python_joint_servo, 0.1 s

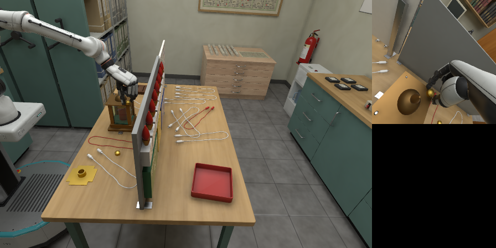R joints -2 20 90 -20 41 -4, 744 12 193, -3 -9 -100, 100 -1 -3, 1, tips 2 50 177, 41 80 178, 8 63 99, -14 58 88, -31 58 79. Torso joints 471. Base. Camera 994 -990 753, 5 82 -57, 100 -2 6
arm.servo_j([-0.027, 0.345, 1.569, -0.352, 0.714, -0.070])
arm.gripper.move(0.001)
arm.move_thumb(0.002, 0.050, 0.177)
arm.move_index(0.041, 0.080, 0.178)
arm.move_middle(0.008, 0.063, 0.099)
arm.move_ring(-0.014, 0.058, 0.088)
arm.move_little(-0.031, 0.058, 0.079)
torso.move(0.471)
base.move(0.000, 0.000, 0.000)

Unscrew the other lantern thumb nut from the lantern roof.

arm.servo_j([-0.027, 0.344, 1.571, -0.351, 0.712, -0.070])
arm.gripper.move(0.014)
arm.move_thumb(0.016, 0.040, 0.176)
arm.move_index(0.029, 0.090, 0.178)
arm.move_ring(-0.014, 0.058, 0.087)
arm.move_little(-0.030, 0.058, 0.080)
